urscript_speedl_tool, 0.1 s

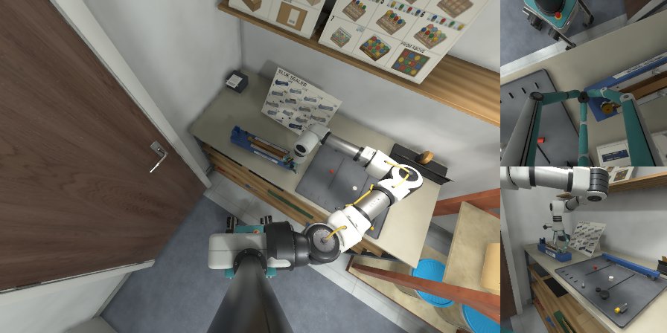R 231 1009 389, 0 100 2, -11 -2 99, 17, tips 0 -14 198, 12 8 199, -15 8 199. Base. Camera 1104, -1 93 36, 100 1 0

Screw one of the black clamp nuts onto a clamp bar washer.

speedl(in_tool([0.176, 0.208, -0.014, -0.09, 0.00, -0.57]), a=5)
rq_move(251)
set_thumb([0.000, 0.000, 0.000])
set_index([0.000, 0.000, 0.000])
set_middle([0.000, 0.000, 0.000])
set_base([0.000, 0.000, 0.00])
